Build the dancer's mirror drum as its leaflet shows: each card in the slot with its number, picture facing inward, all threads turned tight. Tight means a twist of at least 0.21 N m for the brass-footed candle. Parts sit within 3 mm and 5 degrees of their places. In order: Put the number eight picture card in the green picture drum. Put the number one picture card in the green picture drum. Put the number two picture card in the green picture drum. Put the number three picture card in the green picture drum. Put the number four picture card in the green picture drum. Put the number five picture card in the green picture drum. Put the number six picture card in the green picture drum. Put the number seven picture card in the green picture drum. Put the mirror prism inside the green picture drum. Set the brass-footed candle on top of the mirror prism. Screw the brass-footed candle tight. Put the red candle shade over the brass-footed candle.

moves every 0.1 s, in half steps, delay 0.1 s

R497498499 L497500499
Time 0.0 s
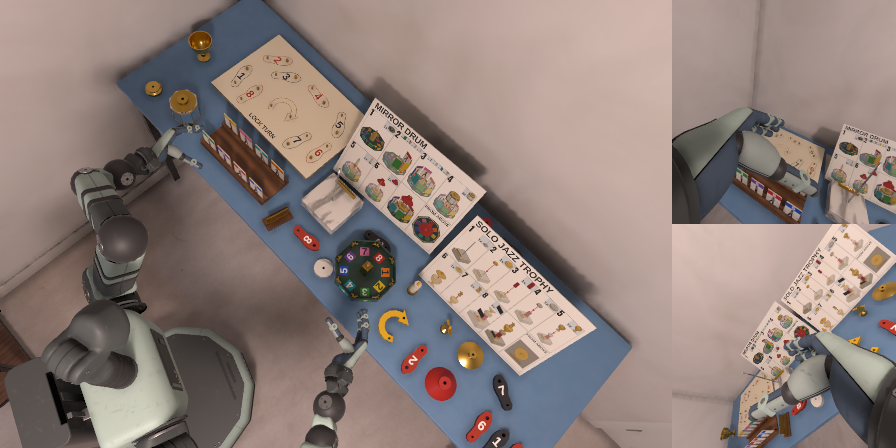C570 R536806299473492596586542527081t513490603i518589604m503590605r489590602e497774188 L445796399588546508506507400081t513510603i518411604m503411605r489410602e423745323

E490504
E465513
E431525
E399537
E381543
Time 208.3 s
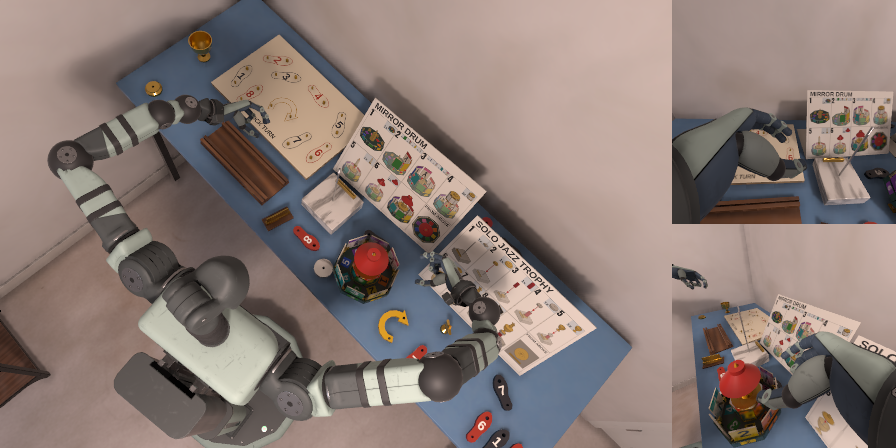C570 R586821333427566518523500597036t512506605i513573605m505537562r492534555e574756263 L480815426569561462453500412036t513485605i520436605m505436605r492466555e379778378

hold
hold
hold
hold
hold
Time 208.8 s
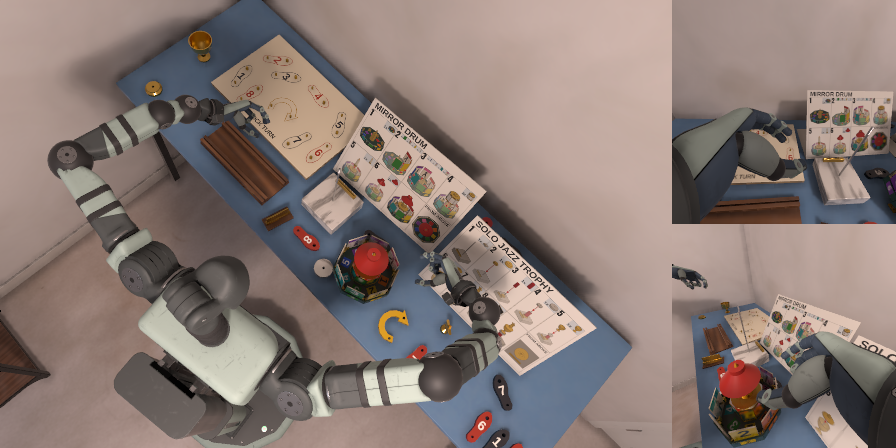C570 R586821333427566518523500597036t512506605i513573605m505537562r492534555e574756263 L480815426569561462453500412036t513485605i520436605m505436605r492466555e379778378

done
